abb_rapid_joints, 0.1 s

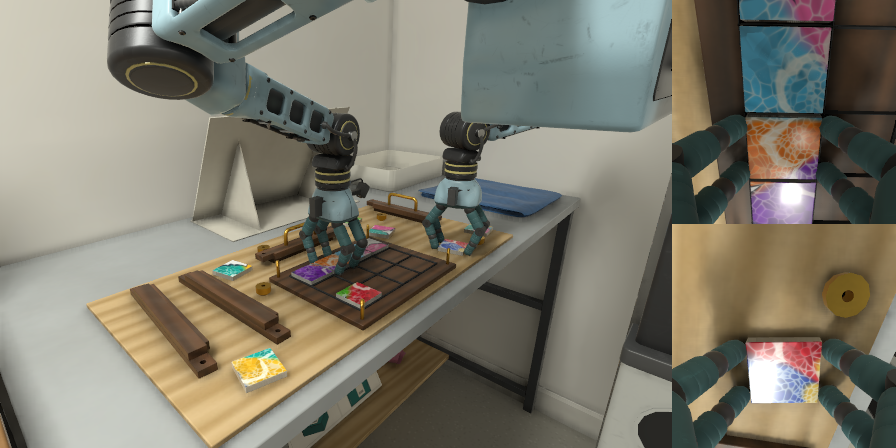R joints 20 64 -65 133 -137 80 54, 265 -208 23, -1 0 -100, -97 -23 1, 49, tips 19 -32 131, 19 33 131, -19 33 131, -19 -33 131. L joints 76 20 -110 100 -109 69 -94, 377 27 31, 0 0 -100, -100 -1 0, 47, tips 19 31 131, 19 -32 131, -19 -32 131, -19 31 131. Torso joints 759. Base. Camera -76 490 332, 65 -68 -34, -72 -69 -1
T_ROB_R: MoveAbsJ [19.6,64.0,-64.7,133.3,-137.3,80.2,53.6], vmax, fine, tool0;
T_ROB_R: g_MoveTo 49.3;
T_ROB_R: Set_thumb [18.5,-32.5,130.7];
T_ROB_R: Set_index [18.6,33.0,131.0];
T_ROB_R: Set_middle [-18.6,32.9,130.9];
T_ROB_R: Set_ring [-18.6,-33.0,131.0];
T_ROB_L: MoveAbsJ [75.9,19.7,-110.1,99.5,-108.9,68.6,-93.6], vmax, fine, tool0;
T_ROB_L: g_MoveTo 46.6;
T_ROB_L: Set_thumb [18.5,31.0,130.5];
T_ROB_L: Set_index [18.6,-31.8,131.0];
T_ROB_L: Set_middle [-18.6,-31.9,130.9];
T_ROB_L: Set_ring [-18.6,31.0,130.7];
Set_torso [758.8];
Set_base [0.0,0.0,0.0];

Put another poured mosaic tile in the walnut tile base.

T_ROB_R: MoveAbsJ [19.5,64.0,-64.8,133.2,-137.5,80.0,53.6], vmax, fine, tool0;
T_ROB_R: g_MoveTo 32.4;
T_ROB_R: Set_thumb [18.5,-28.5,130.7];
T_ROB_R: Set_index [18.6,28.0,131.0];
T_ROB_R: Set_middle [-18.6,27.9,130.9];
T_ROB_R: Set_ring [-18.6,-28.0,131.0];
T_ROB_L: MoveAbsJ [76.0,19.7,-110.0,99.7,-108.7,68.8,-93.6], vmax, fine, tool0;
T_ROB_L: g_MoveTo 54.7;
T_ROB_L: Set_thumb [18.5,36.0,130.5];
T_ROB_L: Set_index [18.6,-36.8,131.0];
T_ROB_L: Set_middle [-18.6,-36.9,130.9];
T_ROB_L: Set_ring [-18.6,36.0,130.7];
Set_base [-0.1,-0.1,0.0];
